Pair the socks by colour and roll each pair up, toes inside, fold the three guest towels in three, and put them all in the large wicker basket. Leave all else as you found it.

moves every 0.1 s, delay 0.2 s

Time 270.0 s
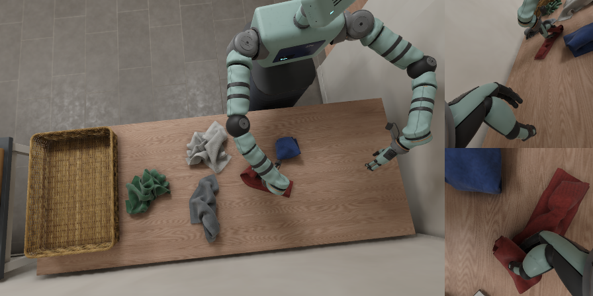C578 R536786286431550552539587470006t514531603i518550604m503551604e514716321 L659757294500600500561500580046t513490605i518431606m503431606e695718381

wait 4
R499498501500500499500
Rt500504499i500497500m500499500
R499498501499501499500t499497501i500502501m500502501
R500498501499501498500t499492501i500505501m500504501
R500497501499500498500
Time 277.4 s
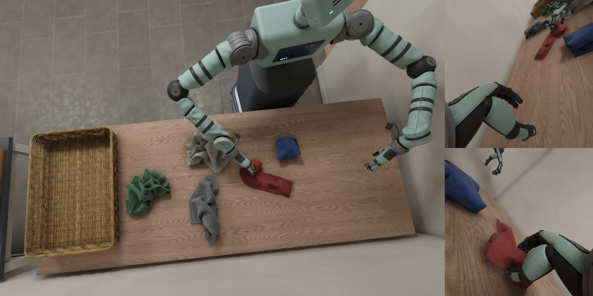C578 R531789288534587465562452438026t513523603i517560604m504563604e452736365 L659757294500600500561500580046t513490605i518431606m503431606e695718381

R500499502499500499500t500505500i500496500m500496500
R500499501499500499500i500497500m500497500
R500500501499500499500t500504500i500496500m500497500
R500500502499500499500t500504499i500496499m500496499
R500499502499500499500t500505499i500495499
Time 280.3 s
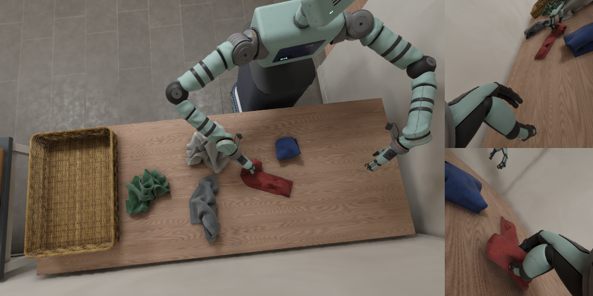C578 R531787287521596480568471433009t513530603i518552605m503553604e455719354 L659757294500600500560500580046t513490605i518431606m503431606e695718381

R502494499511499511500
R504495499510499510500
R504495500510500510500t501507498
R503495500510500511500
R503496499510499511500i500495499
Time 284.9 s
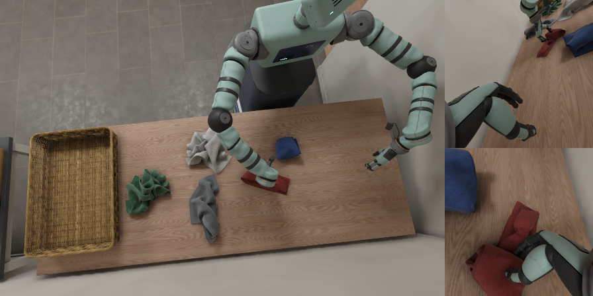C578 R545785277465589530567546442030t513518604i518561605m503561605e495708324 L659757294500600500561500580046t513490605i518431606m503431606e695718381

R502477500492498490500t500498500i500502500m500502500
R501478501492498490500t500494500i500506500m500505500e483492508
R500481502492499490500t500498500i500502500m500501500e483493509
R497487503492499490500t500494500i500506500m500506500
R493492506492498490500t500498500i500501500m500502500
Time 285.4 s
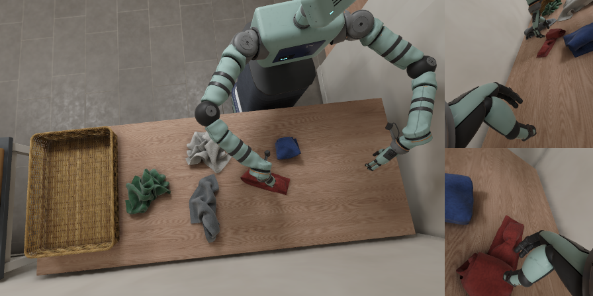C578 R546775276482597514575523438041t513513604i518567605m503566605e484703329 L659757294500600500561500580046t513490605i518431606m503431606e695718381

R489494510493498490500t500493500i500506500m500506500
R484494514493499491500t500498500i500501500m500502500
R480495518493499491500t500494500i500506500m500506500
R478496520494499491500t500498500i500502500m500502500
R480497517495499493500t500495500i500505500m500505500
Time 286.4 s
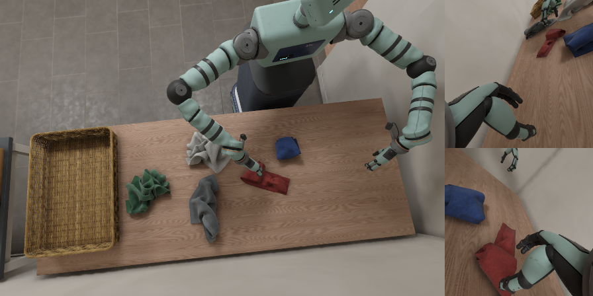C578 R533772287508599493579489440061t512503605i518576605m503576605e461702348 L659757294500600500561500580046t513490605i518431606m503431606e695718381

Rt500498500i499502500m501502500
R500500499499499499500
R501502497499497498500t500497500i500503500m500503500
R502505495498495497500t500496500i500504500m500504500
R502507494497495496500m500503500
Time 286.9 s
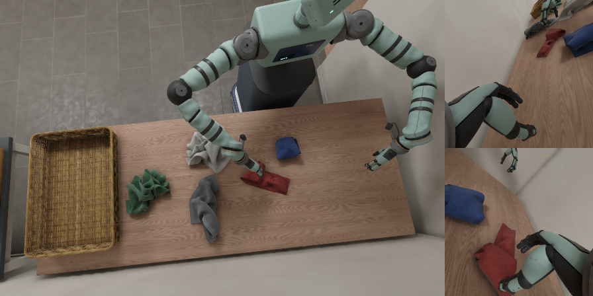C578 R534773286510599493580488442064t512501605i517578605m504578605e461703347 L659757294500600500561500580046t513490605i518431606m503431606e695718381

R502509494497496495500t500496500i500504500m500504500
R502509495496496494500
R500510498495497493500i500502500
R500511500495499492500
R499513501495500492500
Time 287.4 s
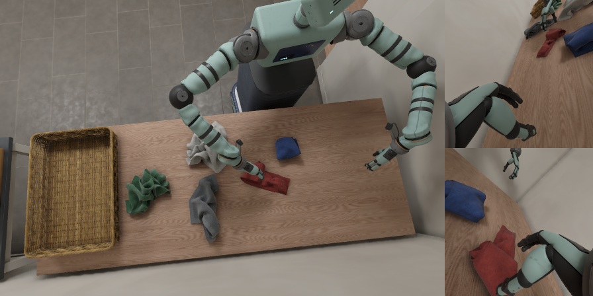C578 R535778282521597488583476450075t512496605i518583605m503583605e460712347 L659757294500600500561500580046t513490605i518431606m503431606e695718381

R499514501495500492500
R499513501496500494500
R500511501
R501508501
R502505501
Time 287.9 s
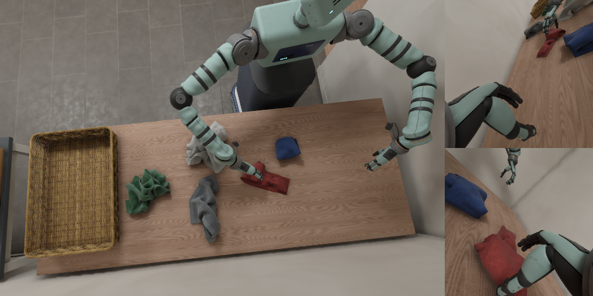C578 R535786282532593481579463452075t512496605i518584605m503583605e458726351 L659757294500600500561500580046t513490605i518431606m503431606e695718381

R501502501i500499500
R500500501499500500500t501502500i500498500m500498500
R500499501499500499500t501504501m500499500
R500499501t500501500m500498500
R500499501499500499500t500501500
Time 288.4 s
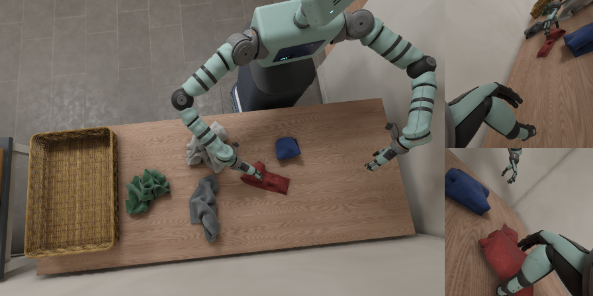C578 R535788282533592481579462452072t513497605i518582606m504582605e459728352 L659757294500600500561500580046t513490605i518431606m503431606e695718381

R500499501499500498500t500505501i500497501m500498500
R500499501499500498500t500510501i500494501m500497500
R500500501498500498500t500507501i500495501m500498500
R500500501498500498500t500508500i500495500m500498500
R500499501499500498500t500505500i500496500m500498500
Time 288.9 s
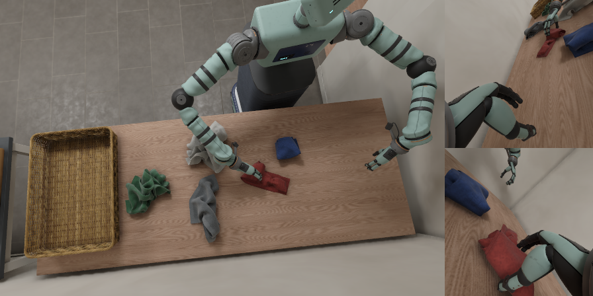C578 R535788282536591479578459453061t513505606i518577606m504579605e458732353 L659757294500600500561500580046t513490605i518431606m503431606e695718381

R500500501499500498500t500505500m500497500
R500499501499500498500t500505500i500497500m500496500
R500499501498500498500i500497500
Rt500503499m500497500
R500499501499500498500t500503499i500497500m500497500
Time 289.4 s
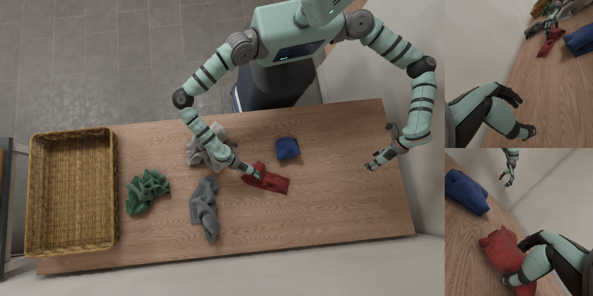C578 R535788282539589477576455454050t513511606i518572606m504575605e458735355 L659757294500600500561500580046t513490605i518431606m503431606e695718381

R500499501t500504499i500496499m500496500
R500500502499500499500t500506499i500493499m500494500
R500499502499500499500t500507498i500493498m500493499
R500499501499501499500t501509498i500492499m500492499
R500499501499500499500t501508498i500493499m500493499
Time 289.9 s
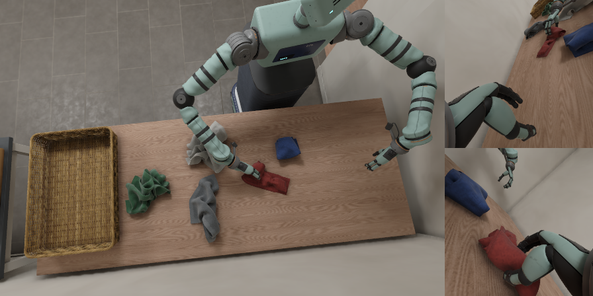C578 R535789282541588476575452455037t513517604i518565605m504569605e458738357 L659757294500600500561500580046t513490605i518431606m503431606e695718381

R500499501499500498500i500494500m500494500
R500500501t500505500i500495500m500495500
R499500501499500499500t500504500m500496500
R499499501499500499500t500504500i500496500m500496500
R500499502499500499500t500505499i500495499m500496500
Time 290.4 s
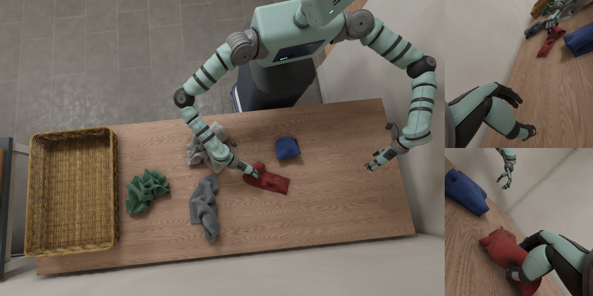C578 R535789282543586474574450455020t514526603i518557605m504560605e458741358 L659757294500600500561500580046t513490605i518431606m503431606e695718381

R500499502499500499500t500505499i500495499m500496500
Rt500505499i500495499m500496500
R500500501499500499500
Rt500504499i500495499m500497499
R499500502500500499500t500505499m500497499
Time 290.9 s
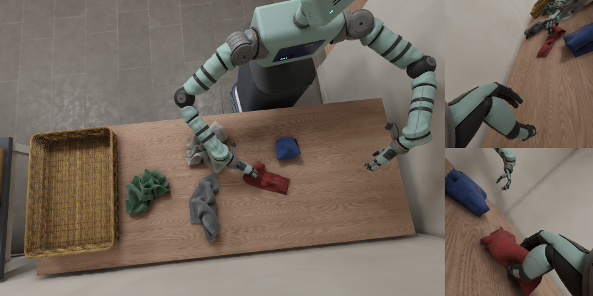C578 R535790282545585473573448456012t513529603i518554605m504555605e458743360 L659757294500600500561500580046t513490605i518431606m503431606e695718381

R499500502500500499500
R500499501499500499500
R500499501499500499500t500505499i500495499
hold
Rm500497500
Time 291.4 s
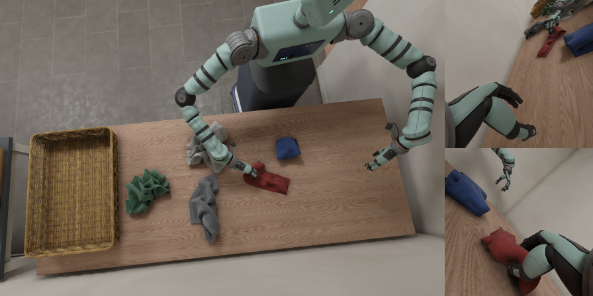C578 R535790282546584472572446456011t513530603i518553605m504554604e458745361 L659757294500600500561500580046t513490605i518431606m503431606e695718381

R500499501t500506499i499494499
hold
Rt500507498m500497499
Ri500493498m500496499
Rt501508498
hold
hold
Ri500493498m500496499
hold
hold
Ri499492498m500495498
Rt500509497
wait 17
R501497500501500502500
R502495500503499505500
R503493500505499509500
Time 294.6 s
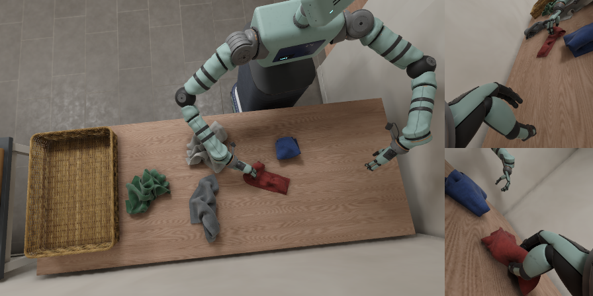C578 R535790282546584473572446456009t513530604i517552606m503552605e458744360 L659757294500600500561500580046t513490605i518431606m503431606e695718381

R504492499507499512500
R503491499507499513500
R502492499507499512500
R502493499508499512500
R503493499508499513500
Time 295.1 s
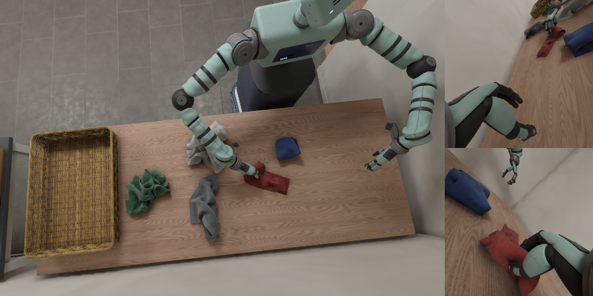C578 R536787281529594483581466453009t513529604i517551605m503551605e460724349 L659757294500600500561500580046t513490605i518431606m503431606e695718381

R503494499507499513500
R503494499507499513500
R504494499507499513500t501510497
R504495499507499513500
R504496500508499513500
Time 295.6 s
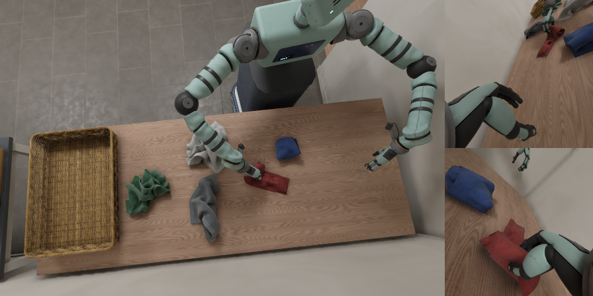C578 R537785281506600496587493452009t513529604i517551605m503551605e468712340 L659757294500600500561500580046t513490605i518431606m503431606e695718381

R503496499507499513500
R503496499507499513500
R504497499507499512500i500493498
R504498499507499512500
R504498499507499513500
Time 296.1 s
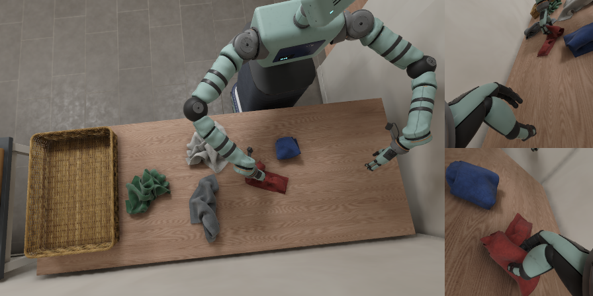C578 R538784280481598510586521454009t513529604i517550605m503550605e478708332 L659757294500600500561500580046t513490605i518431606m503431606e695718381

R504497499506499513500
R504498499506499513500
R504499499506499513500m500497499
R504499499506498513500
R504498499506498513500
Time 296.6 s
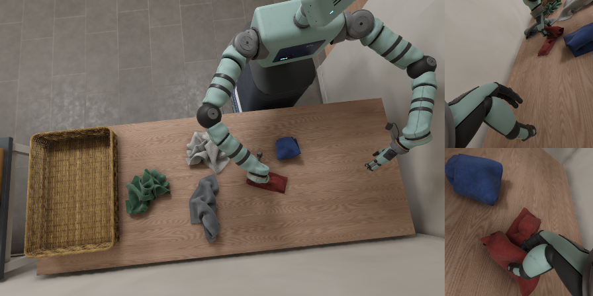C578 R539783279458588522579547460009t513528604i518550605m503550605e492707326 L659757294500600500561500580046t513490605i518431606m503431606e695718381

R503499500506499513500
R503500499506499513500
R503501499506499513500
R503502500506499514500
R503502499506499514500
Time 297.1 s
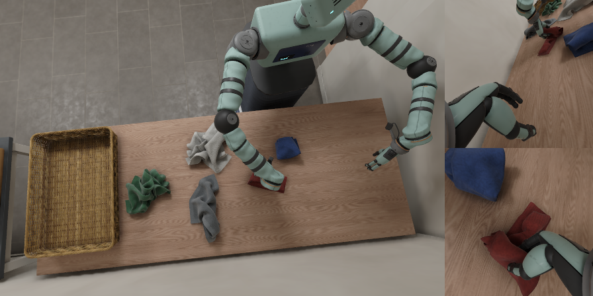C578 R540783278437572530565570469009t513528604i518550605m503550604e509709321 L659757294500600500561500580046t513490605i518431606m503431606e695718381

R503503499506499513500
R503504500505498512500
R501503500504498510500
R500502501503499508500
R500500502
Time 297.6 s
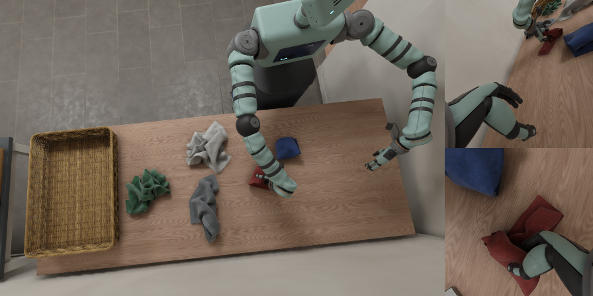C578 R542785277421551536546586479008t513528604i518549605m503550604e528718322 L659757294500600500561500580046t513490605i518431606m503431606e695718382

R499499503500500501500
hold
hold
hold
R499498502
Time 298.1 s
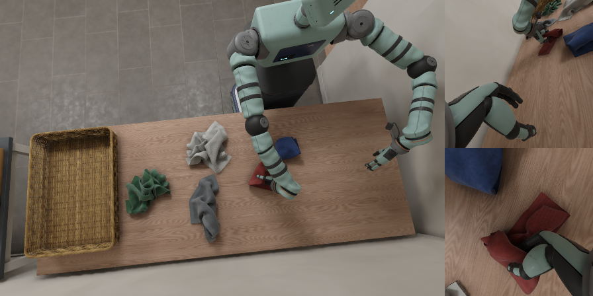C578 R542786277419546536542589481008t513528604i518549605m503550604e532720323 L659757294500600500561500580046t513490605i518431606m503431606e695718382

hold
hold
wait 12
R500498502500500499500
R501499502499500497500t501510497i500495498
R501499501497500494500t500507498i500497499m500499500
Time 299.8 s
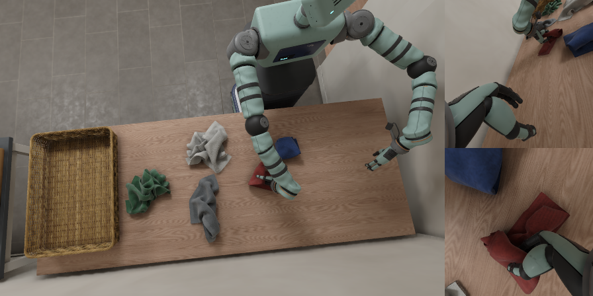C578 R542786277419546536542589481008t513528604i518549605m503550604e532721323 L659757294500600500561500580046t513490605i518431606m503431606e695718382

R502499500496500492500t500501500i500501500m500502501
R503498499496501491500t500496500i500505500m500505501
R504498499496501491500t500497500i500503500m500503500
R504498499496500490500t500494500i500506500m500506500
R505497499496500490500t500497500i500503500m500502500e487492500
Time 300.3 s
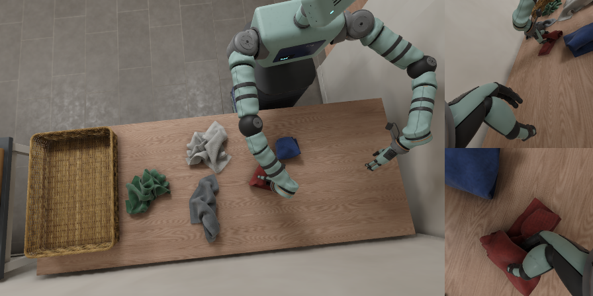C578 R545786276427559533554580475015t513525605i518553605m503553605e524716321 L659757294500600500561500580046t513490605i518431606m503431606e695718382

R505497498495500489500t500495500i500506500m500504500
R506497498494500488500t500498500i500502500m500502500
R506497498494500488500t500497500i500502500m500503500
R506497498495500488500i500501500
R505497499495500487500t500498500i500502500m500503500
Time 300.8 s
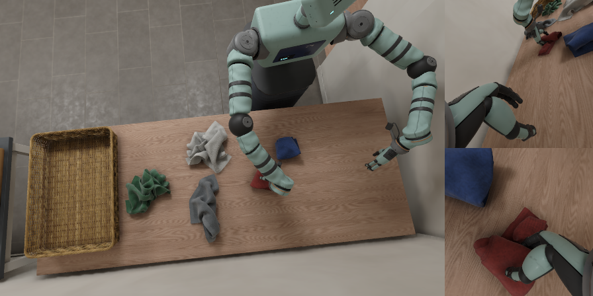C578 R549786274441576526570564468025t513520605i518558605m503558605e514712321 L659757294500600500561500580046t513490605i518431606m503431606e695718382

R504496499494500487500
R504492500494500487500t500497500i500504500m500504500
R503487501495500488500t500498500i500502500m500502500
R502482501495499488500t500495500i500505500m500505500
R502479501495499488500t500498500i500501500m500501500
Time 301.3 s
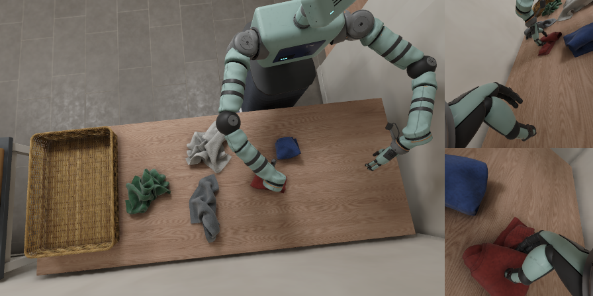C578 R552783273461590517582543463032t513517605i518562605m503562605e502710322 L659757294500600500561500580046t513490605i518431606m503431606e695718381

R502479500495499488500t500494500i500506500m500505500
R500481501495498488500t500498500i500501500m500501500
R496486503495498488500t500493500i500506500m500506500e479499508
R492491505495499488500t500498500i500501500m500501500
R487494507495499488500t500493500i500506500m500507500
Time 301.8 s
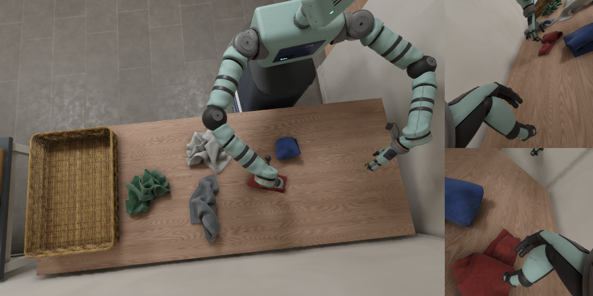C578 R553774272483598507591519462041t512512605i518567605m503567605e489707326 L659757294500600500561500580046t513490605i518431606m503431606e695718381

R481495509496499489500t500498500i500502500m500502500
R476495511496499489500t500493500i500507500m500507500
R474496512496499489500t500498500i500502500m500502500
R477497511497499491500t500495500i500505500m501505500
R483498509498499494500
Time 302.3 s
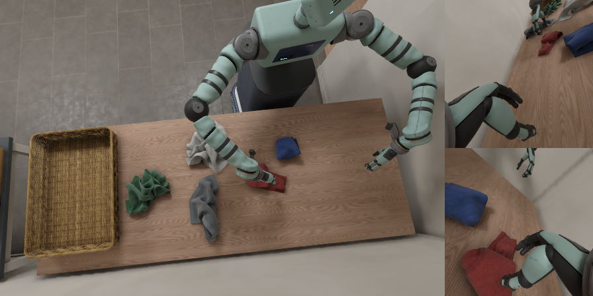C578 R543772277504600498593495463055t512505605i518573605m503573606e472710336 L659757294500600500561500580046t513490605i518431606m503431606e695718381

R491499505
Rm500501500
R500499501
hold
hold
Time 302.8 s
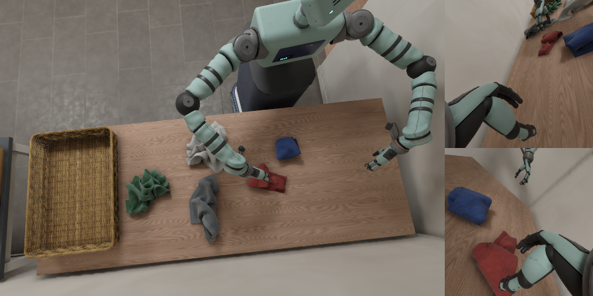C578 R539772279509599496593490464061t512503605i518576605m504576606e467711340 L659757294500600500561500580046t513490605i518431606m503431606e695718381

R500499501500499500500t500498500i500502500m500502500
R501499501500498500500t500496500i500504500m500504500
R503500500500497499500t500495500i500505500m500505500
R504502500499497499500m500503500
R503503500499497499500t501495500i500505500m500505500
R503504500500497499500
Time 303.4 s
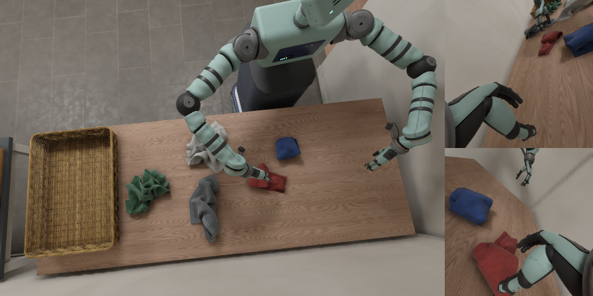C578 R540772278510599497594489468069t512498605i518580606m504580606e468712339 L659757294500600500561500580046t513490605i518431606m503431606e695718381

R502506501500497499500t500495500i499504500m500505500
R502506501499498498500t500497499i499503499
R502507500499498498500t500497499m500504499
R501508500499499498500i500502500m500503500
R501508501499499497500t500498500m500502500
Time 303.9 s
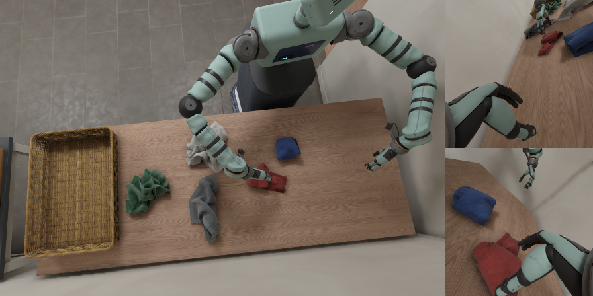C578 R541776278513599496595486473080t513493604i517586605m504586606e469717339 L659757294500600500561500580046t513490605i518431606m503431606e695718381

R501509502499499496500
R500511501498500494500
R499514501497500491500e499519504
R499513501498500493500e501517503
R501511501499500497500
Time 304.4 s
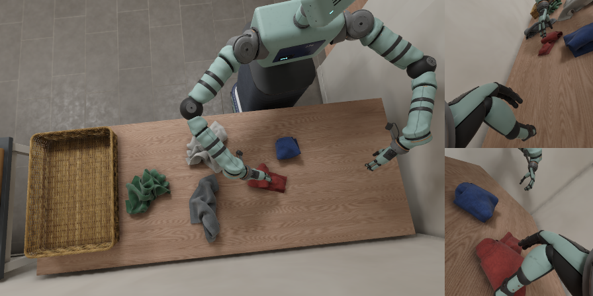C578 R542783278522597494594478474081t513490603i517586605m504588605e468724340 L659757294500600500561500580046t513490605i518431606m503431606e695718381

R501508501
R501505501
R501502501
R500500501499500499500t500502501i500501500m500498500
Rt500505501i500499500m500499500
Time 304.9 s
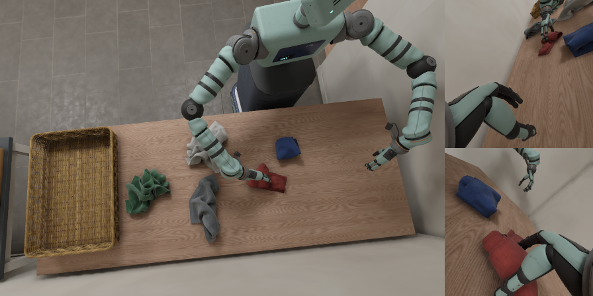C578 R542788278526596493593473475081t513490604i517586605m504588605e469728341 L659757294500600500561500580046t513490605i518431606m503431606e695718381

R499498501500500498500t500502501m500498500
R500498501500500498500t500502501
R500499501499500498500t500506501i500496501m500496500
R499499502499500497500t500503500i500497500m500496500e500510503
R499498502499500497500t500502500i500499500m500499500e500512504
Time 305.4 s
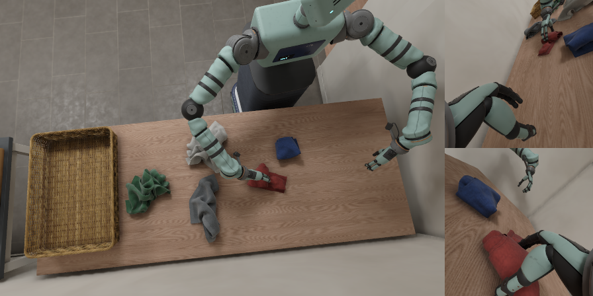C578 R542788277529595492592470475079t513494605i517585605m504586605e469730342 L659757294500600500561500580046t513490605i518431606m503431606e695718381

R499498501499500497500t500505501i500497500m500499500e501512504
R500499501499500497500t500501500i500498500m500496500e501511503
R500499502499500497500i500497500e501511503
R499499502499500497500t500501499i500497500m500495500e501511504
R499500501499500497500t500506499m500495500e502511504
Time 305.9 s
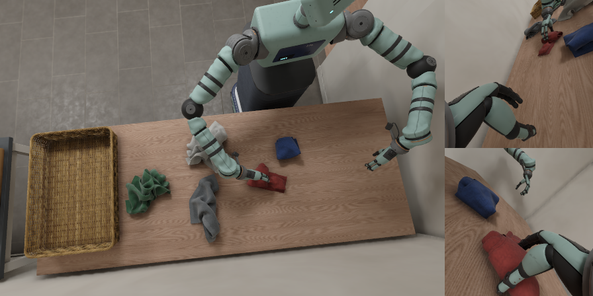C578 R542788278535593491590464476069t513499606i517580606m504582605e468736344 L659757294500600500561500580046t513490605i518431606m503431606e695719381

R500500501499500497500t500509500i500495500m500495500e502511503
R500500501499500497500t500505500i500497500m500495500e502511503
R500499501499500497500t500503500i500495500m500495500e502510503
R500499501t500502500m500495500e503508502
R500499501499500498500i500495500m500495500e503506502
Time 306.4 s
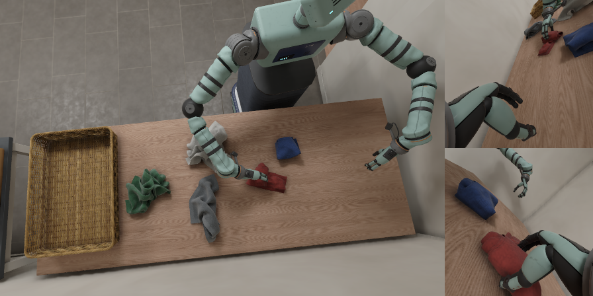C578 R542788278539591489588459476057t513505605i517575606m504575605e468740347 L659757294500600500561500580046t513490605i518431606m503431606e695719381

R500500501499500497500t500503500m500495500e503507502
Rt500505500m500495500e503508502
R500500502500500498500t500503500i500497500m500495500
R500500501t500505500i500496500m500495500
R500500501499500498500m500496500
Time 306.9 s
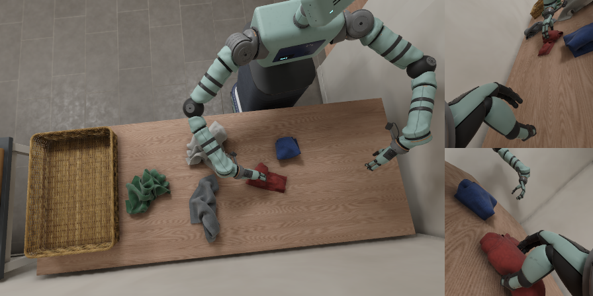C578 R542788278543590489587456477047t513509605i517570606m504567605e468743348 L659757294500600500561500580046t513490605i518431606m503431606e695718381

R500500501499500497500i501495500m500495500
Rt500504500i501494500
R500500501499500498500t500504500i500494500m500495500e503508502
R500500501499500498500t500504500i500494500e504511503
R499500501499500498500t500505500i500494500m500496500e504509503
